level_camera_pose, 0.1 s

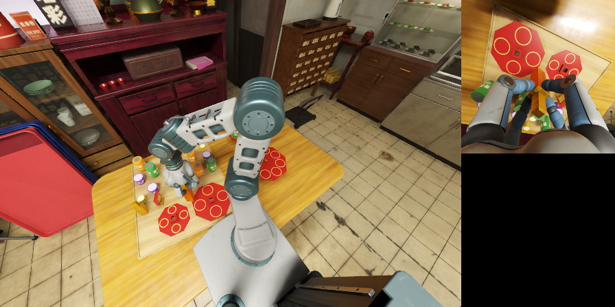R -192 596 306, -1 100 0, -100 -1 -4, 25, tips 0 -21 156, 22 0 157, 0 23 157, -22 0 157. Base. Camera 1545, 0 78 63, 100 0 0
R452649327499600500400499496025t500500500i500500500m500500500r500500500 B500500500

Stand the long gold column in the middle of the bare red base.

R463648335499600500400499509011t500523487i466500478m500464477r534500478
